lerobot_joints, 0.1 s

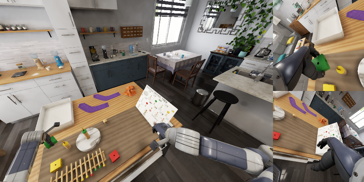R joints 58 66 -98 136 35 -83 60, 364 -121 1192, 0 0 -100, 97 26 0, 70, tips 15 5 125, 24 90 126, 6 89 125, -10 40 66, -22 39 60. L joints 89 41 -69 73 16 -60 39, 413 612 1030, 0 0 -100, -51 -86 0, 51, tips 15 -14 124, 24 -80 126, 7 -80 125, -9 -40 58, -21 -40 53. Torso joints 832. Base. Head 0 37. Camera 120 1 1707, 80 0 -61, 0 -100 0
{"right_j1.pos": 58.4, "right_j2.pos": 65.6, "right_j3.pos": -98.4, "right_j4.pos": 135.7, "right_j5.pos": 34.6, "right_j6.pos": -83.2, "right_j7.pos": 60.2, "right_grip.pos": 72, "right_thumb_x.pos": 15.2, "right_thumb_y.pos": 4.6, "right_thumb_z.pos": 124.8, "right_index_x.pos": 23.5, "right_index_y.pos": 89.6, "right_index_z.pos": 125.5, "right_middle_x.pos": 5.9, "right_middle_y.pos": 88.8, "right_middle_z.pos": 125.3, "right_ring_x.pos": -9.9, "right_ring_y.pos": 40.2, "right_ring_z.pos": 66.3, "right_little_x.pos": -21.7, "right_little_y.pos": 39.2, "right_little_z.pos": 59.8, "left_j1.pos": 88.9, "left_j2.pos": 41.2, "left_j3.pos": -69.0, "left_j4.pos": 72.8, "left_j5.pos": 15.7, "left_j6.pos": -60.0, "left_j7.pos": 39.2, "left_grip.pos": 54, "left_thumb_x.pos": 14.7, "left_thumb_y.pos": -13.6, "left_thumb_z.pos": 124.4, "left_index_x.pos": 24.1, "left_index_y.pos": -79.7, "left_index_z.pos": 125.7, "left_middle_x.pos": 6.6, "left_middle_y.pos": -80.4, "left_middle_z.pos": 125.1, "left_ring_x.pos": -9.3, "left_ring_y.pos": -40.3, "left_ring_z.pos": 57.6, "left_little_x.pos": -21.1, "left_little_y.pos": -40.2, "left_little_z.pos": 52.5, "t1.pos": 831.8, "forward.pos": 0.0, "left.pos": 0.0, "turn_left.pos": 0.0, "pan.pos": 0.0, "tilt.pos": 37.2}

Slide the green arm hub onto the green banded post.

{"right_j1.pos": 58.5, "right_j2.pos": 65.6, "right_j3.pos": -98.6, "right_j4.pos": 135.7, "right_j5.pos": 34.6, "right_j6.pos": -83.1, "right_j7.pos": 60.1, "right_grip.pos": 72, "right_thumb_x.pos": 15.2, "right_thumb_y.pos": 5.2, "right_thumb_z.pos": 124.8, "right_index_x.pos": 23.5, "right_index_y.pos": 90.1, "right_index_z.pos": 124.9, "right_middle_x.pos": 5.8, "right_middle_y.pos": 88.3, "right_middle_z.pos": 125.4, "right_ring_x.pos": -10.0, "right_ring_y.pos": 40.3, "right_ring_z.pos": 65.8, "right_little_x.pos": -21.0, "right_little_y.pos": 39.2, "right_little_z.pos": 59.9, "left_j1.pos": 90.4, "left_j2.pos": 43.7, "left_j3.pos": -70.2, "left_j4.pos": 79.4, "left_j5.pos": 22.7, "left_j6.pos": -63.1, "left_j7.pos": 30.9, "left_grip.pos": 38, "left_thumb_x.pos": 15.4, "left_thumb_y.pos": -30.7, "left_thumb_z.pos": 122.3, "left_index_x.pos": 23.3, "left_index_y.pos": -69.9, "left_index_z.pos": 124.6, "left_middle_x.pos": 6.3, "left_middle_y.pos": -71.0, "left_middle_z.pos": 123.2, "left_ring_x.pos": -10.3, "left_ring_y.pos": -41.3, "left_ring_z.pos": 56.6, "left_little_x.pos": -20.8, "left_little_y.pos": -40.4, "left_little_z.pos": 52.3, "t1.pos": 832.1, "forward.pos": 0.0, "left.pos": -0.1, "turn_left.pos": 0.0, "pan.pos": 0.1, "tilt.pos": 37.3}
